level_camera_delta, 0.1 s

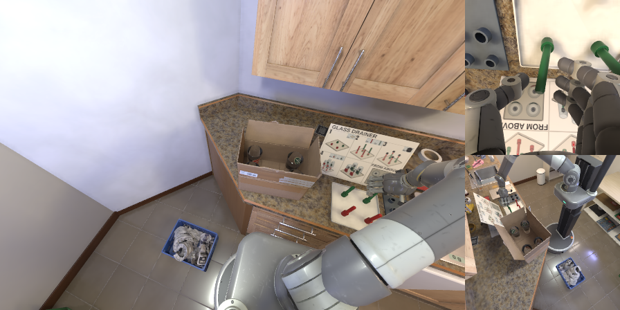R 743 824 383, 8 97 22, -95 0 33, 42, tips 0 -34 176, 30 31 178, 0 31 178, -30 31 178. Base. Camera 1848, 0 80 59, 100 0 0

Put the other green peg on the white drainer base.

R500500500500500500479t500512500i500488500m500489500r500488500 B500500500
